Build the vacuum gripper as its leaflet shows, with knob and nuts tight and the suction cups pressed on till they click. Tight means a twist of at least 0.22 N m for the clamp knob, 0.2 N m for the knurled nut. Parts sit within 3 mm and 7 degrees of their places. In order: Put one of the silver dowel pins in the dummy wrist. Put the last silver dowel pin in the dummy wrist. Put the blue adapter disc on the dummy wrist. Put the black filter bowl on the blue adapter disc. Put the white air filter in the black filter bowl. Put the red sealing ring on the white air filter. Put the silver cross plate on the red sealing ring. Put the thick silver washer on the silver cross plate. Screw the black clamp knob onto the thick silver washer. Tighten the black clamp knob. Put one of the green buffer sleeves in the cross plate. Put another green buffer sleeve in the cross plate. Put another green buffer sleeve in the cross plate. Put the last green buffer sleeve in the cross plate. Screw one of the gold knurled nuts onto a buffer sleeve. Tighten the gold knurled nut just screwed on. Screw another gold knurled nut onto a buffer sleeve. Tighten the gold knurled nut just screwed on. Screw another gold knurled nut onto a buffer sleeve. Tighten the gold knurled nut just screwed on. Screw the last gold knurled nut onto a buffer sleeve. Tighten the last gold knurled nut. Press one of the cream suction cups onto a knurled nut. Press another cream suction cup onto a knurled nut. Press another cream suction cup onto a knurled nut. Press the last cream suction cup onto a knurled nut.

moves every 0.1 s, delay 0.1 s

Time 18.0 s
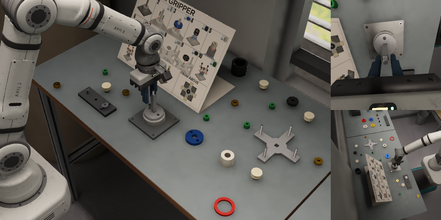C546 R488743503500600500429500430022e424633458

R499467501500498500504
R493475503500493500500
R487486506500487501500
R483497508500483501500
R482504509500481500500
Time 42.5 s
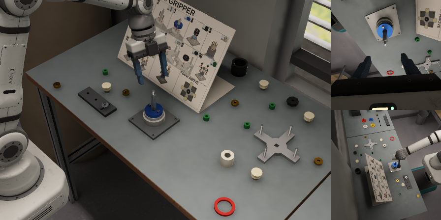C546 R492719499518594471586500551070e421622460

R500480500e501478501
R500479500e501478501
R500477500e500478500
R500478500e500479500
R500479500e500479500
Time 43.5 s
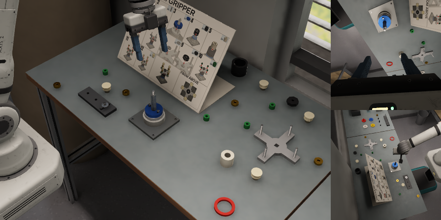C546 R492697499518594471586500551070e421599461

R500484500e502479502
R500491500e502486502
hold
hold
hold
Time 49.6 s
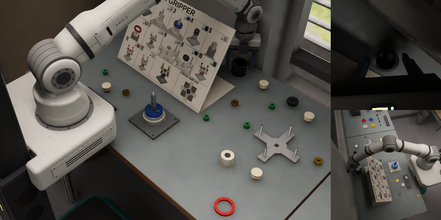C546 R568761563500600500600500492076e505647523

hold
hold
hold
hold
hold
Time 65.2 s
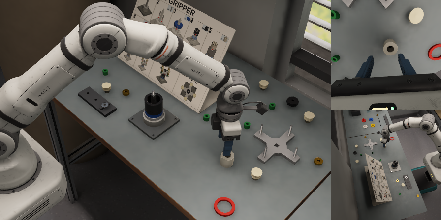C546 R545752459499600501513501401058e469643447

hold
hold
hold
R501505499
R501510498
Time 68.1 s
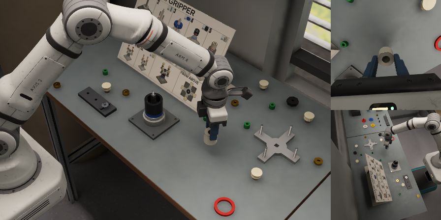C546 R531743470501600500517500402037e454631452

R461474531500497501500
R460474531500497501500
R460473531
R460473531500498500500
R461474531500497500500
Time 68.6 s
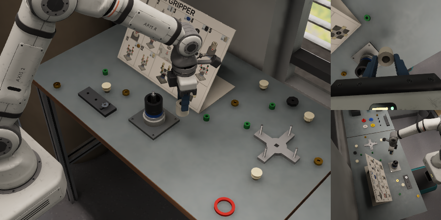C546 R510729486501600500522500402037e436620455

R461479530500497501500
R464486528500498501500
R474499521
R485509512501499500500
R494511505
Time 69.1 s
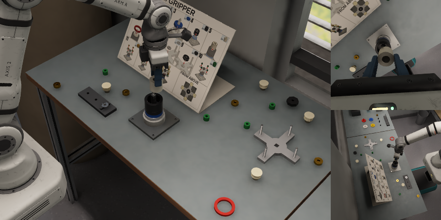C546 R493722499501600499525499403037e426616456

hold
hold
hold
hold
R501502499
R501508499
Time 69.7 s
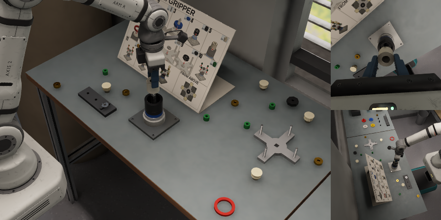C546 R492725500500600500526500403037e426617457

R500513500
R500513500
R500510500
R500505499
R500502500
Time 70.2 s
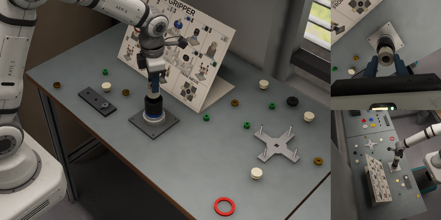C546 R492730500500600500526500403037e429618458

hold
hold
R500508500
R500516500
R500522500
R500521500
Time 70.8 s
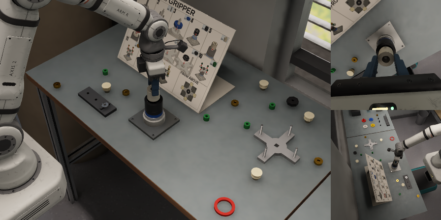C546 R492734500500600500526500403037e430619460

R499519499
R499514499
R500507500
R500502500
hold
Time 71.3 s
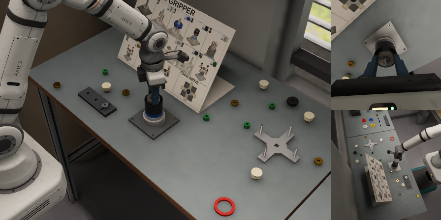C546 R492742500500600500526500403037e434621462

hold
R500501500500500500515
hold
hold
hold
hold
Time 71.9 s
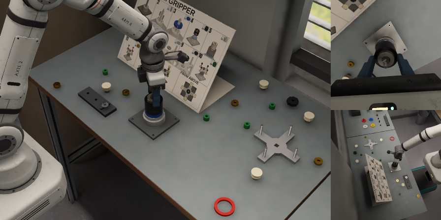C546 R492742500500600500526500403052e434621462

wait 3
R500491500
R500482500
R500476500
R501477498500500500524
R508478488
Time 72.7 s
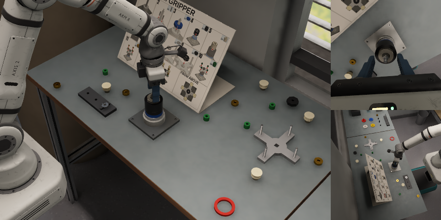C546 R492736500501600500526500403052e431619460

R515482475
R523493464
R526507458
R528515455
R528516454
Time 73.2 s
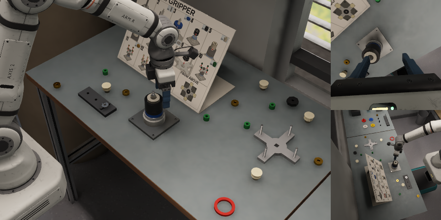C546 R502732484500600501526500403076e434619453

R528516454499499500500
R528516454
R528516454
R527516454500500500500
R528516455
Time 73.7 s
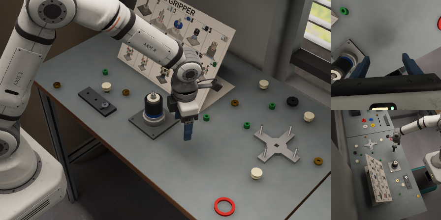C546 R515739462500600500527500404076e444623447

R528517455
R528517455
R527516455
R528516455
R527517455
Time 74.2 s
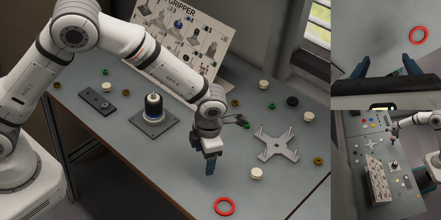C546 R531748436499600500527500404076e460634435

R525521459500499499500
R521525465
R514525477
R508522488
R503513496
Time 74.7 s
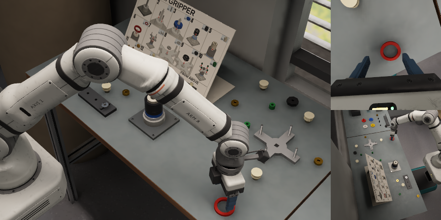C546 R542760419500600500528500404076e470645427

hold
hold
hold
R499504498
R499509496
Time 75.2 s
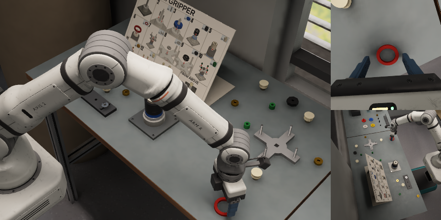C546 R542762418500600500528500404076e471645427

R499511497
R500510499
R500506500
hold
hold
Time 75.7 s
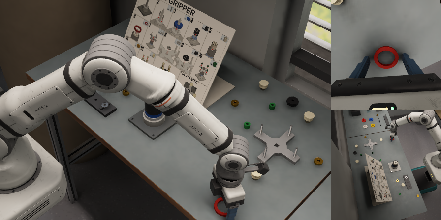C546 R542767417500600500528500404076e473648426

R500500500500500500474
hold
hold
hold
hold
hold
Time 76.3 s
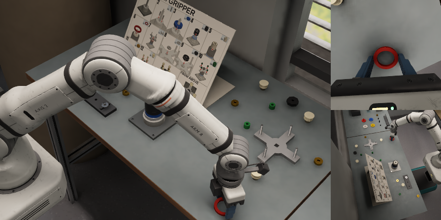C546 R542767417500600500528500404053e473648426

hold
R500500500500500500497
hold
R500500500500500500490
hold
R500500500500500500505
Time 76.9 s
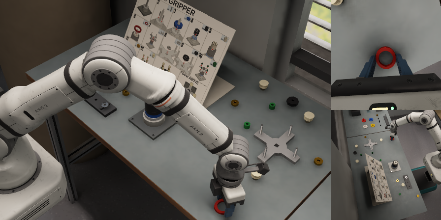C546 R542767417500600500528500404045e473648426

hold
hold
hold
hold
hold
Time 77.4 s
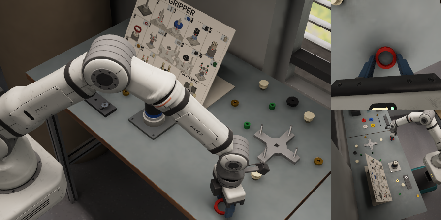C546 R542767417500600500528500404050e473648426

R500495500
R499489501
R494481509
R488477519500499500500
R482476531500497500500
R476478539500496501500
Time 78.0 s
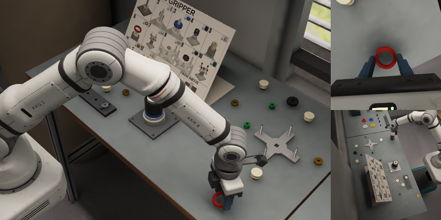C546 R540760421500600500528500404050e469643429

R474480543500496501500
R473480544500497500500
R473480543500496500500
R473480543500496500500
R474481544500496501500
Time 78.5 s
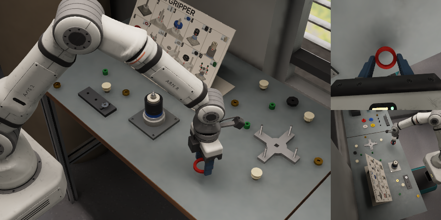C546 R525749445500600499535499407050e453629441

R474481544500497501500
R474480543501497501500
R474480543501496500500
R474480543500496500500
R473481544500496500500
